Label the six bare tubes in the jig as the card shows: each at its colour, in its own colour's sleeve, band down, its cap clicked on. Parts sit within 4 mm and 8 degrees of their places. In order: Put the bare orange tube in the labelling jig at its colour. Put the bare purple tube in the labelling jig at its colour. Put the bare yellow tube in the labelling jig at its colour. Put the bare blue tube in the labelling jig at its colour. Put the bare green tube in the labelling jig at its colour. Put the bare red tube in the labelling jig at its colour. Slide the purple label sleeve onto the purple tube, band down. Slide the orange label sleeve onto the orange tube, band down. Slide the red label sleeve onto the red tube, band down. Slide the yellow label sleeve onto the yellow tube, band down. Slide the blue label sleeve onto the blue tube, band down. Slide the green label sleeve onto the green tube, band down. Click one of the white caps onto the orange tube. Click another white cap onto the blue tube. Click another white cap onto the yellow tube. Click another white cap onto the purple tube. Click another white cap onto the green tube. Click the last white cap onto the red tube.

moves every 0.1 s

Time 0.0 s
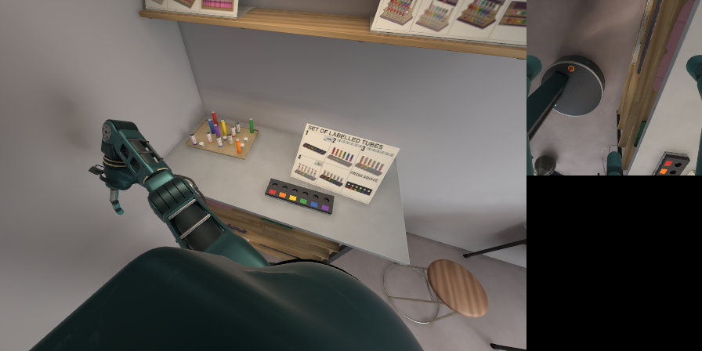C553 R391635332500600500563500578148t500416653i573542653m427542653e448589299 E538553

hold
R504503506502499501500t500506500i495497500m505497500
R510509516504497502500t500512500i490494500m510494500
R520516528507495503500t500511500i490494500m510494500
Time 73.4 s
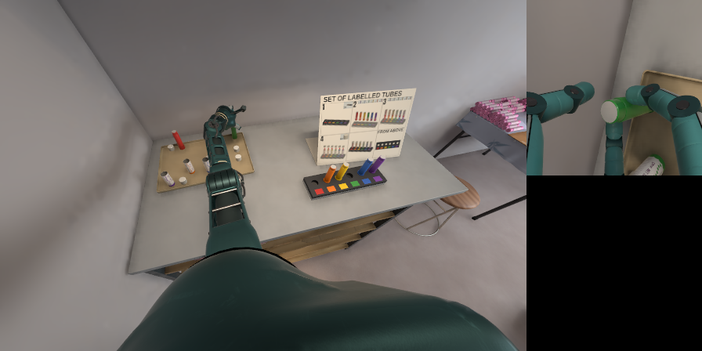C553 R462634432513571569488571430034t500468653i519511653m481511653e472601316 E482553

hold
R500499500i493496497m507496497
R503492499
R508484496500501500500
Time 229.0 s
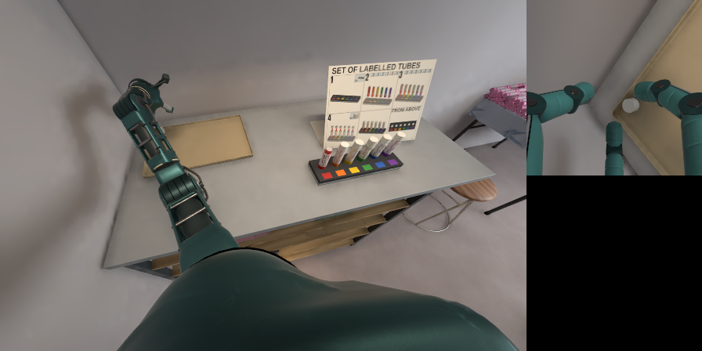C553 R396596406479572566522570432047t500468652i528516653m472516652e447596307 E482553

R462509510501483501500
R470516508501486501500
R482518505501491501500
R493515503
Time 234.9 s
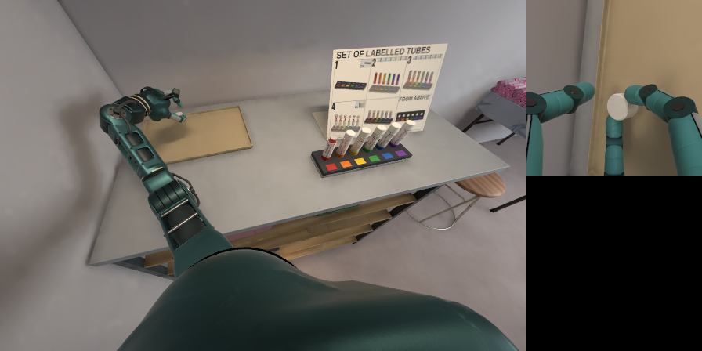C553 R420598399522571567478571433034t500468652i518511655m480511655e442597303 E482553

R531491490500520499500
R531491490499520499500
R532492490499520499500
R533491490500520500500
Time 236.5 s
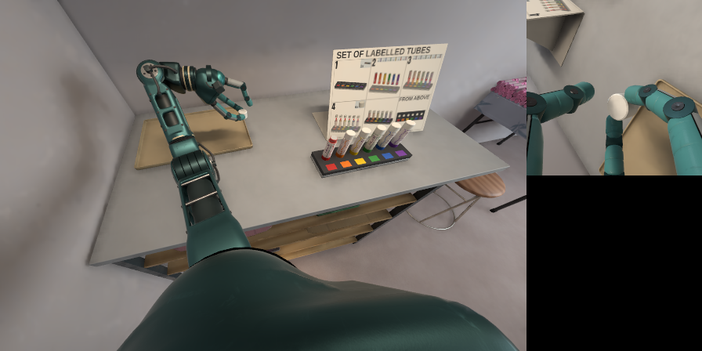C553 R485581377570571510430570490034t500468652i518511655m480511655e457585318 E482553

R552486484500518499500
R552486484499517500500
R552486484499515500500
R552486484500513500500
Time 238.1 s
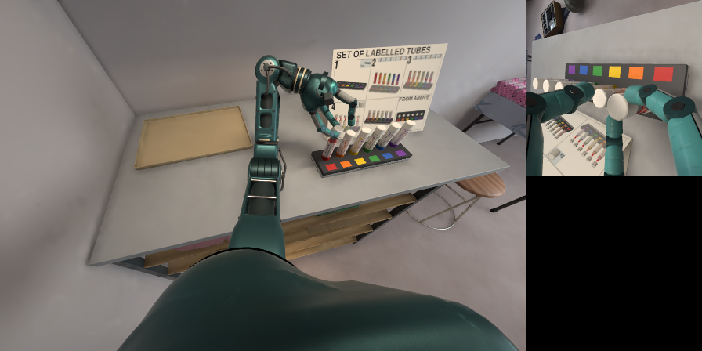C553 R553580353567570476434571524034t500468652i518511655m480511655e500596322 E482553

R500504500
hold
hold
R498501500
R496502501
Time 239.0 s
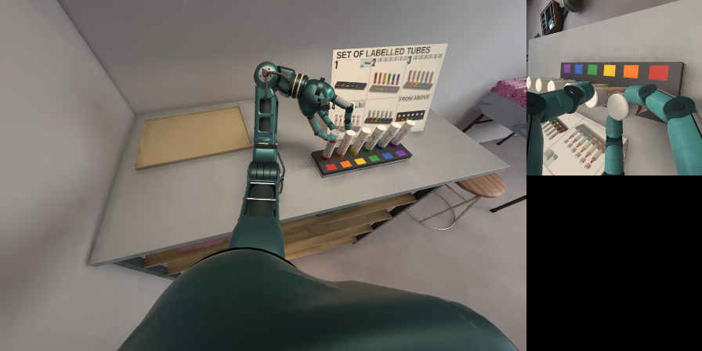C553 R553584353567571476434571525034t500468652i518511655m480511655e499598321 E482553

R500506500
R500507500
R500506500
R500505500
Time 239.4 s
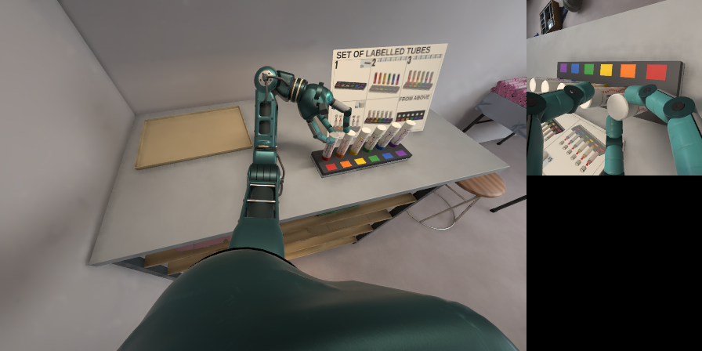C553 R553586353567570475434571524034t500468652i518511655m480511655e499599320 E482553

R500504500
R500504500
R500504500
hold
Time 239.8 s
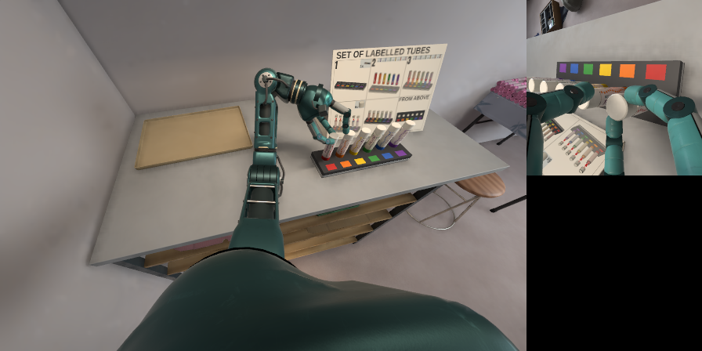C553 R553587353567570476434571525034t500468652i519511655m480512655e499600320 E482553

hold
Ri492496497m508495497
Ri497498499m503498499
R500502500i501500500m499500500
Rt500498500i501501500m499501500
Rt500497500i502501500m498501500
Rt500496500i502501500m498501500
R500500500t500494500i505503499m495503499
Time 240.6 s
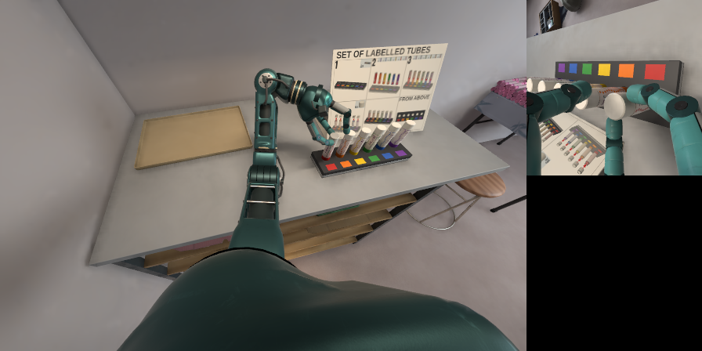C554 R553587353567571476434571524040t500465653i521512655m478513655e499600320 E482553

Rt500490500i513507498m488507498
Rt500488500i515508498m486508498
Rt500493500i511506499m490506498
Rt500498500
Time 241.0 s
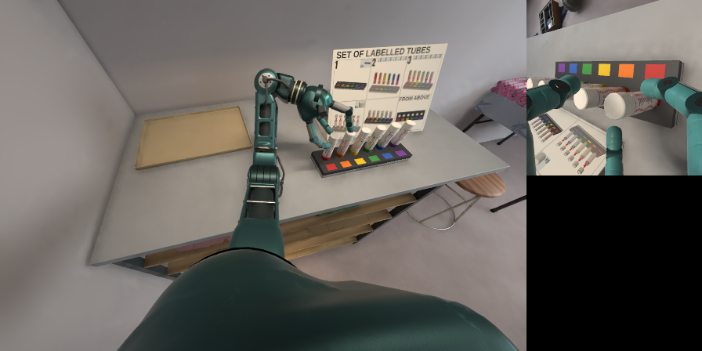C553 R553587353567571475434571524068t500454653i534520653m465520653e499600320 E482553

Rt500503500m499501500
Rt500504500
Rt500505500m501500500
hold
hold
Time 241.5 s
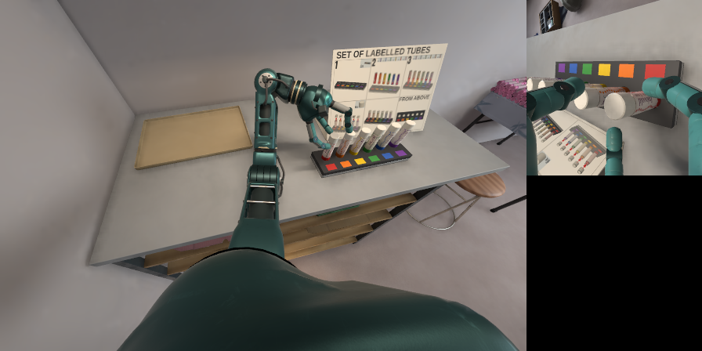C553 R553587353567571476434571524065t500459653i535520653m465520653e499600320 E482553

R500499500
hold
R500497500
R501489500
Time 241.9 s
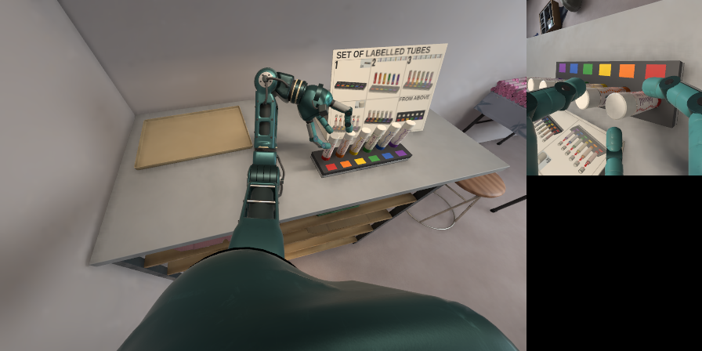C553 R553586353567571475434571524064t500459653i535520653m465520653e499600320 E482553

R504479500500499501500
R513471501501494503500
R522469501501490506500
R528471501502486508500
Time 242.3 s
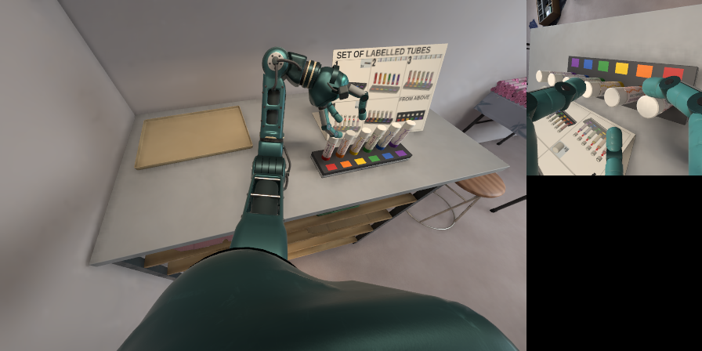C553 R559575354564575482428566518064t500459653i535520653m465520653e503594323 E482553

R530476501502484508500
R530481502502484508500
R527485502501486507500
R522489501501490505500
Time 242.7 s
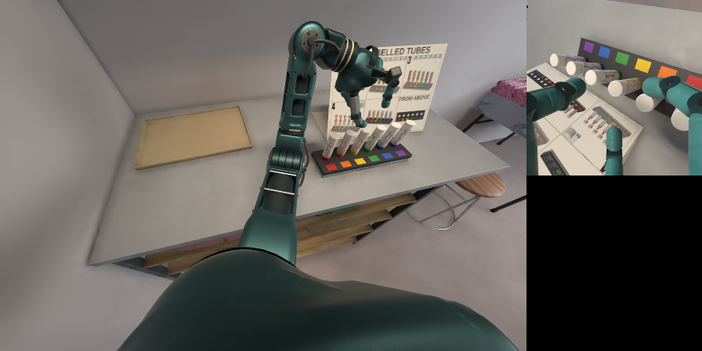C553 R570568355558582497418558503064t500459653i535520653m465520653e513587323 E482553

R516493501500494503500
R509495501500497501500
hold
hold
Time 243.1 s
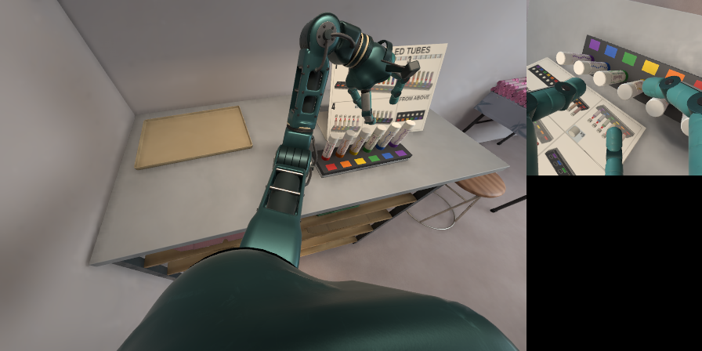C553 R574566355556583499417556500064t500459653i535520653m465520653e517585323 E482553

hold
hold
hold
hold
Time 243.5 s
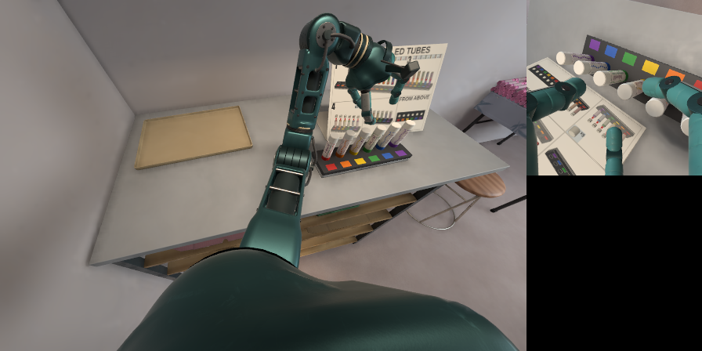C553 R574566355556583499417556500064t500459653i535520653m465520653e517585323 E482553

hold
hold
hold
hold
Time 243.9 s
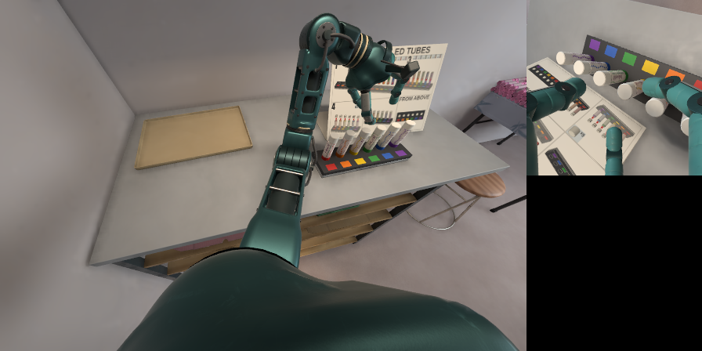C553 R574566355556583499417556500064t500459653i535520653m465520653e517585323 E482553

done
